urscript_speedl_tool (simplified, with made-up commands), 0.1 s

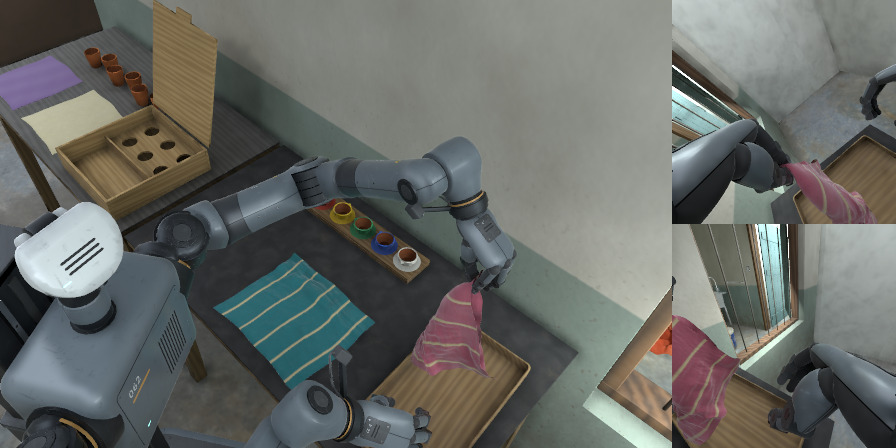R 117 895 407, 31 77 56, 86 2 -50, 34, tips 17 22 124, 26 72 124, 6 72 124, -15 72 121. L 245 768 579, 0 100 1, -67 0 74, 0, tips 15 -41 124, 24 -51 125, 6 -51 127, -13 -47 121. Base. Camera 1945, 0 73 68, 100 0 0

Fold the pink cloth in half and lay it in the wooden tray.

right: speedl(in_tool([0.023, 0.011, 0.041, 0.10, 0.13, -0.13]), a=5)
right: rq_move(168)
right: set_thumb([0.000, 0.000, 0.000])
right: set_index([0.000, 0.000, 0.000])
right: set_middle([0.000, 0.000, 0.000])
right: set_ring([0.000, 0.000, 0.000])
left: speedl(in_tool([-0.001, 0.017, 0.001, 0.03, 0.02, 0.39]), a=5)
left: rq_move(255)
left: set_thumb([0.000, 0.000, 0.000])
left: set_index([0.000, 0.000, 0.000])
left: set_middle([0.000, 0.000, 0.000])
left: set_ring([0.000, 0.000, 0.000])
set_base([0.000, 0.000, 0.00])
